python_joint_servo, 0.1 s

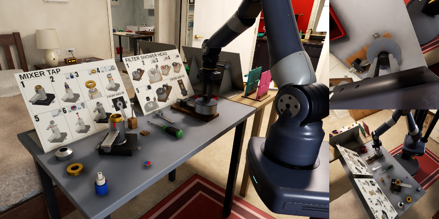R joints 60 37 87 1 55 -97, 293 -392 910, 1 0 -100, -61 79 0, 29. Torso joints 480. Base. Camera 384 622 1271, 10 -91 -40, -99 -11 1
arm.servo_j([1.039, 0.649, 1.526, 0.009, 0.964, -1.700])
arm.gripper.move(0.029)
torso.move(0.480)
base.move(0.000, 0.000, 0.000)

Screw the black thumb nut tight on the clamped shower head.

arm.servo_j([1.038, 0.649, 1.528, 0.006, 0.960, -1.198])
arm.gripper.move(0.020)
